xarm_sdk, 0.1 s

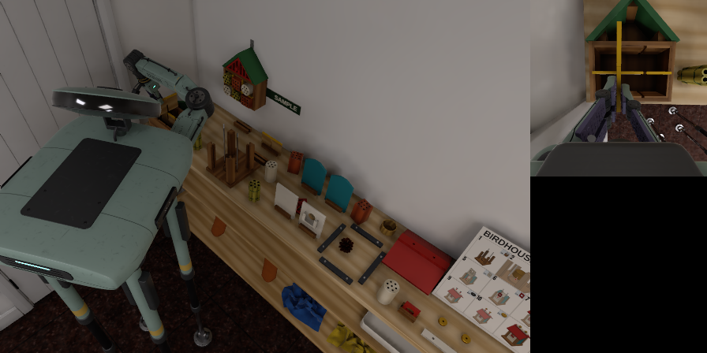R 772 220 173, 29 -15 -95, -49 -87 -1, 5. Base. Camera -502 -506 1187, 67 11 -73, 22 -97 6
arm.set_servo_cartesian([771.8, 219.7, 173.3, -179.6, -18.9, -29.4])
arm.set_gripper_position(37)
base.move(0.0, 0.0, 0.0)

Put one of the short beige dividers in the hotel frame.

arm.set_servo_cartesian([773.9, 218.7, 167.2, -179.5, -17.7, -29.4])
arm.set_gripper_position(0)
